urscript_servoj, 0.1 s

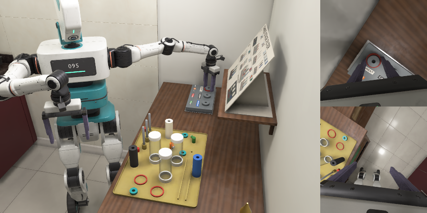R joints 95 7 -75 69 -91 107 -117, 508 -15 252, 0 0 -100, 0 -100 0, 128. L joints 95 125 -115 33 106 -77 18, -150 795 47, 0 0 -100, 93 36 0, 58. Torso joints 388. Base. Camera 1506 185 985, -84 14 -53, 18 98 -1
servoj([1.6589, 0.1275, -1.3037, 1.2130, -1.5859, 1.8615, -2.0460]) # right
rq_move(0) # right
servoj([1.6520, 2.1889, -1.9993, 0.5828, 1.8529, -1.3385, 0.3143]) # left
rq_move(139) # left
set_torso([0.388])
set_base([0.000, 0.000, 0.0000])

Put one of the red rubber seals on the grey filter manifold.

servoj([1.6609, 2.1866, -2.0056, 0.5766, 1.8506, -1.3367, 0.3116]) # left
rq_move(117) # left
set_base([0.000, 0.000, -0.0001])
